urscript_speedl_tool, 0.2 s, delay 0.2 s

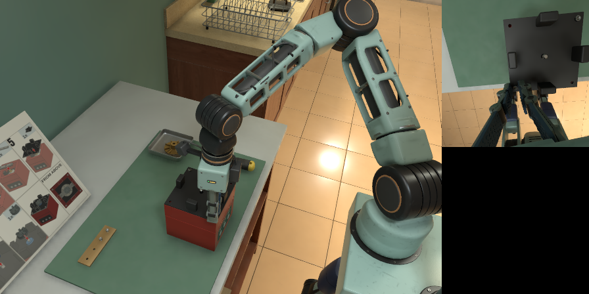R 16 692 541, 0 100 -1, 19 1 98, 16. Base. Camera 855, 3 67 74, 100 -5 0

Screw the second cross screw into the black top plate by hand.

speedl(in_tool([0.000, -0.004, -0.002, 0.00, 0.00, 1.73]), a=5)
rq_move(255)
set_base([0.000, 0.000, 0.00])
